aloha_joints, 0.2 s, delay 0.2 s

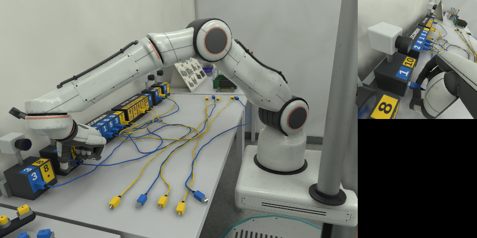R joints -41 40 72 -72 102 117, 663 289 30, 36 -2 -93, -2 -100 2, 1, tips 24 50 154, 26 82 157, 9 64 89, -14 61 79, -31 60 72. Torso joints 344. Base. Camera 86 826 429, 35 -87 -36, -94 -34 -8
[-0.714, 0.695, 1.255, -1.264, 1.786, 2.046, 0.01, 0.024, 0.050, 0.154, 0.026, 0.082, 0.157, 0.009, 0.064, 0.089, -0.014, 0.061, 0.079, -0.031, 0.060, 0.072, 0.344, 0.000, 0.000, 0.000]

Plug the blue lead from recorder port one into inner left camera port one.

[-0.712, 0.713, 1.229, -1.276, 1.812, 2.028, 0.00, 0.028, 0.073, 0.143, 0.030, 0.061, 0.145, 0.009, 0.063, 0.090, -0.014, 0.062, 0.080, -0.030, 0.059, 0.073, 0.344, 0.000, 0.000, 0.000]
